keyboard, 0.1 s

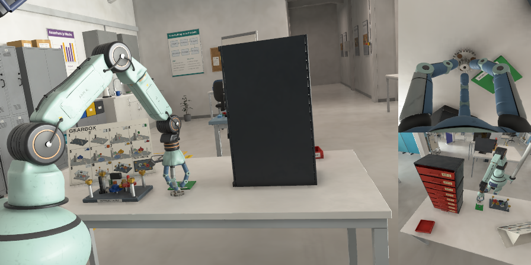R -141 437 1423, 0 100 -1, 9 0 100, 26, tips 0 -22 144, 17 10 144, -18 10 144. Base. Camera 472, -2 16 99, 99 12 0

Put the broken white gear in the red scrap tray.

> f2 x8 index -2 -1 -1 middle 1 -1 -1
